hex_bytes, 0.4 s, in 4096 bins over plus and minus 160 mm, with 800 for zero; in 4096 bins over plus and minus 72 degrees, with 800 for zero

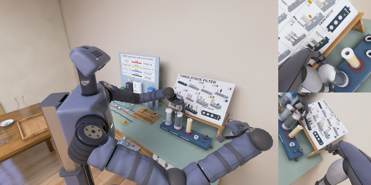R 426 482 515, 25 91 34, 12 -38 92, 96, tips 15 -12 123, 21 106 124, 4 106 125, -13 107 122, -28 104 102. L 279 574 865, 0 100 0, -85 0 -52, 50, tips 15 -13 125, 24 -78 125, 6 -78 126, -10 -40 66, -21 -39 60. Base. Camera 742, -1 41 91, 100 3 0

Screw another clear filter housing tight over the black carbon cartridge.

8008008008008008000008008008008008008008008008008008008008008008007F77FC8057F3804B7FAF981A69E78A7F08CE7CD7FC8CD7BA8008007CA80C80B7E4800800800
